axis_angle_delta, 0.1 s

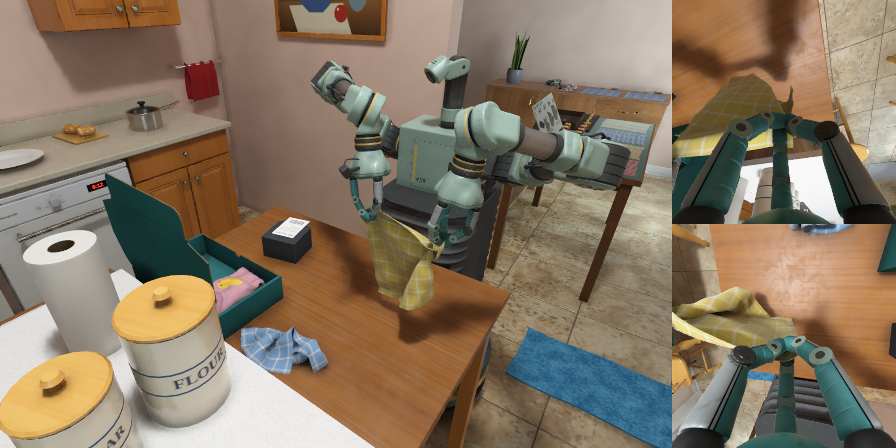R 529 36 275, 15 18 -97, -49 -84 -23, 0, tips 0 -4 146, 5 3 149, -6 8 149. L 533 217 273, 13 -11 -99, -16 98 -13, 0, tips 0 5 147, 6 -1 144, -6 -10 145. Base. Camera 1215 463 710, -69 -53 -50, -61 80 -1

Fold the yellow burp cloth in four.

right position: 3.4 0.7 -2.4; rotation: -0.29 -0.86 -0.42 1.2; gripper: 5.2; thumb: 0.0 3.0 -2.4; index: -4.0 -2.3 -4.1; middle: 3.7 -2.6 -3.9
left position: 3.3 0.7 -2.5; rotation: 0.07 -0.99 0.09 2.4; gripper: 3.6; thumb: 0.0 -2.9 -2.2; index: -3.1 1.5 -2.9; middle: 3.0 2.3 -2.9
base: 0.0 0.0 0.0
